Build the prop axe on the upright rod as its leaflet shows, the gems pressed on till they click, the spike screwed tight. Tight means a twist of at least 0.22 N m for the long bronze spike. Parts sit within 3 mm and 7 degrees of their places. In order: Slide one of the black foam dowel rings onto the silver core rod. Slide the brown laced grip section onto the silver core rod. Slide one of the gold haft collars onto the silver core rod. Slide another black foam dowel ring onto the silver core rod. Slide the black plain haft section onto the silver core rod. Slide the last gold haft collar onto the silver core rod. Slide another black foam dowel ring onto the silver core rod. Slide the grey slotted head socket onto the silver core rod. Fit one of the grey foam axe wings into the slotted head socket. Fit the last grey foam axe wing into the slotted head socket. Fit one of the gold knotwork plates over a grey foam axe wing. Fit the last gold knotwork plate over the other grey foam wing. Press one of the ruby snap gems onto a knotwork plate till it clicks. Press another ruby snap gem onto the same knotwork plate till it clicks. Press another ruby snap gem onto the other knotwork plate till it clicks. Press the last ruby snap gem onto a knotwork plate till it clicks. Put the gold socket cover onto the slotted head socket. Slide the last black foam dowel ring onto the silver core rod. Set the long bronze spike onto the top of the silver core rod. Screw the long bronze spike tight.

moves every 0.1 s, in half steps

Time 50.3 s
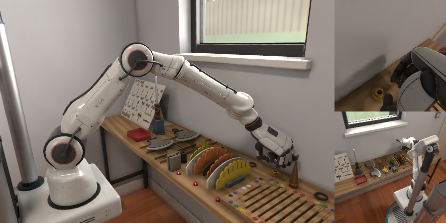C516 R603620464511597520586501449017t524540655i525593657m509562606r486557594l470556585e475510440

R507510498
hold
hold
hold
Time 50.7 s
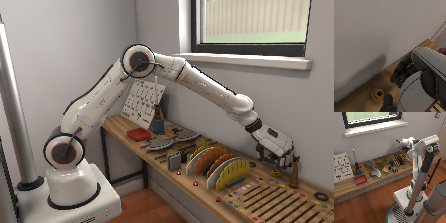C516 R603621464512597519586500448017t524540655i525593657m509562606r486557594l470556585e476511441

hold
hold
R496498502
hold
hold
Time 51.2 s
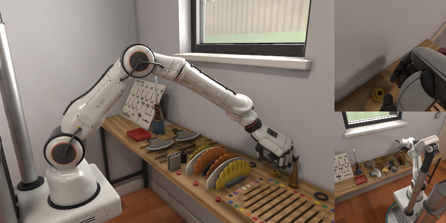C516 R603621464512597519586499448017t524540655i525593657m509562606r486557594l470556585e476511441

hold
R500504503
R503510508
R507522514
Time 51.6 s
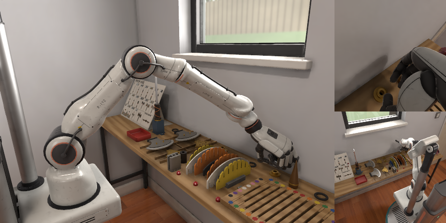C516 R604623466512597519586499448017t524540655i525593657m509562606r486557594l470556585e477512442

R508532518
R505534515
R502528507
R500520500
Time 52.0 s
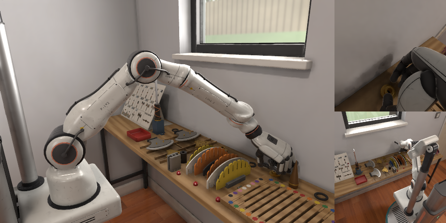C516 R605630468512598519586500449017t524540655i525593657m509562606r486557594l470556585e480516444

R498516499
R498508499
hold
hold
Rt500504500i500497500
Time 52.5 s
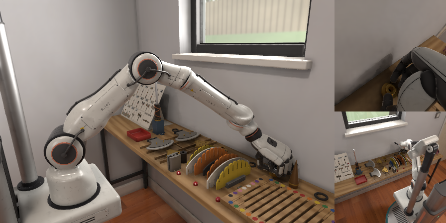C516 R605632468512597519586499448017t524540655i525593657m509562606r486557594l470556585e481517444

Rt500506500i500495500
Ri500495500
Ri500495500
Ri500495500
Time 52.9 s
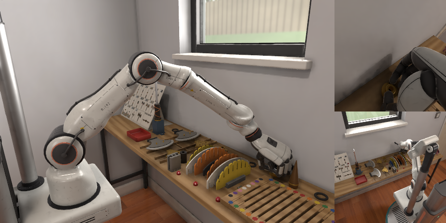C516 R605632468512597519586499448008t524546655i525588657m509562605r486557594l470556585e481517444

Rt500502500i501495500
Rt500499499i500499499
Rt501502498i501497498m500500498r500500498l500500498
Rt501504497i501495497m500499495r500500496l501500496
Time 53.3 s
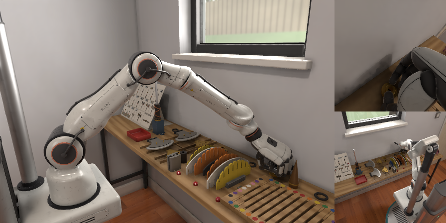C516 R605632468512597519586499448008t524545654i525586656m509562605r486557593l470556584e481517444

Rt501505498r500500496l501501496
Rt501506498i501494498m500500495r500500496l501501496
Rt500505499i500496499m500500495r500500496l501501496
Rt500503499i500497499m500500496r500501496
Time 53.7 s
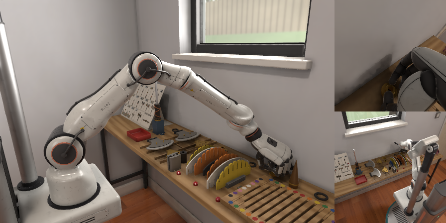C516 R605632468512597519586499448008t525545654i525586657m509562598r486557587l470557579e481517444

Rm500500496r500501496l500501497
Rm500501497r500502498
R497492500m500501499
R497484500
